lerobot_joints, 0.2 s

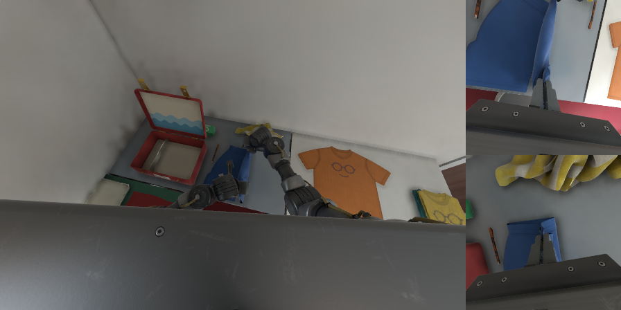R joints 22 -3 -21 72 -22 -74 51, 570 -66 83, 28 13 -95, -10 -98 -17, 3. L joints 7 11 -59 115 -9 -86 62, 340 -16 144, 36 -25 -90, -18 -96 20, 4. Torso joints 910. Base. Head 3 61. Camera 115 4 828, 48 3 -88, 5 -100 0
{"right_j1.pos": 21.7, "right_j2.pos": -3.5, "right_j3.pos": -20.6, "right_j4.pos": 72.0, "right_j5.pos": -22.1, "right_j6.pos": -74.4, "right_j7.pos": 50.6, "right_grip.pos": 3, "left_j1.pos": 6.9, "left_j2.pos": 11.2, "left_j3.pos": -58.8, "left_j4.pos": 115.2, "left_j5.pos": -8.5, "left_j6.pos": -85.7, "left_j7.pos": 61.7, "left_grip.pos": 4, "t1.pos": 909.9, "forward.pos": 0.0, "left.pos": 0.0, "turn_left.pos": 0.0, "pan.pos": 3.1, "tilt.pos": 61.1}

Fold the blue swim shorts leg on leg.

{"right_j1.pos": 22.9, "right_j2.pos": -5.2, "right_j3.pos": -22.5, "right_j4.pos": 69.4, "right_j5.pos": -17.5, "right_j6.pos": -74.8, "right_j7.pos": 53.9, "right_grip.pos": 2, "left_j1.pos": 1.0, "left_j2.pos": 10.7, "left_j3.pos": -49.9, "left_j4.pos": 116.8, "left_j5.pos": -6.3, "left_j6.pos": -86.3, "left_j7.pos": 59.4, "left_grip.pos": 5, "t1.pos": 909.9, "forward.pos": 0.2, "left.pos": 0.0, "turn_left.pos": 0.0, "pan.pos": 3.1, "tilt.pos": 61.1}
